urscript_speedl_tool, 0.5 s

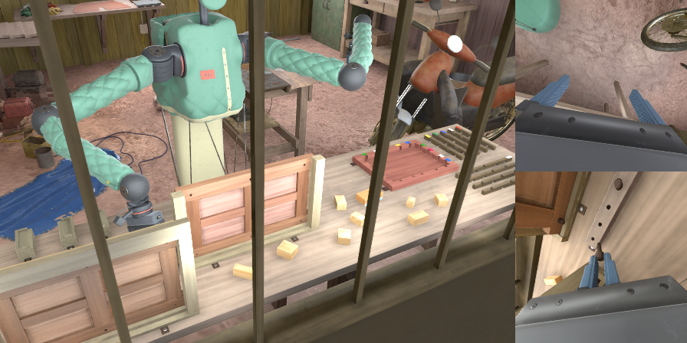R -329 940 1025, 22 92 -33, -88 33 33, 12. L 517 754 2230, 0 100 0, 86 0 51, 110. Base. Camera 1038, 0 54 84, 100 0 0

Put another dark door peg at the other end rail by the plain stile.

speedl(in_tool([-0.111, -0.015, -0.011, 0.15, 0.42, -0.57]), a=5) # right
rq_move(255) # right
speedl(in_tool([0.000, 0.000, 0.000, 0.00, 0.00, 0.00]), a=5) # left
rq_move(0) # left
set_base([0.000, 0.000, 0.000])
